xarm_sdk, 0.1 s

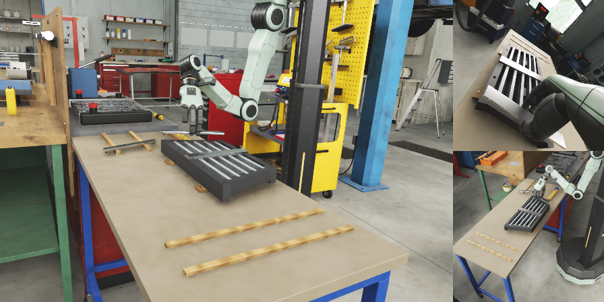R 347 346 100, 2 1 -100, -18 98 0, 23, tips 20 32 149, 31 74 150, 8 75 150, -13 51 68. Base. Camera 206 1646 398, 1 -96 -28, -100 -3 5
arm.set_servo_cartesian([347.1, 345.7, 99.9, 179.8, 1.1, -169.4])
arm.set_gripper_position(172)
arm.move_thumb(19.5, 32.2, 148.6)
arm.move_index(30.7, 74.1, 150.2)
arm.move_middle(8.1, 75.1, 149.9)
arm.move_ring(-13.3, 50.8, 68.0)
base.move(0.0, 0.0, 0.0)

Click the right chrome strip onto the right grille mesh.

arm.set_servo_cartesian([342.1, 348.6, 87.5, 179.8, 0.1, -168.3])
arm.set_gripper_position(64)
arm.move_thumb(21.0, 48.2, 144.6)
arm.move_index(29.9, 65.3, 148.0)
arm.move_middle(7.9, 68.2, 147.3)
arm.move_ring(-13.3, 50.5, 68.7)
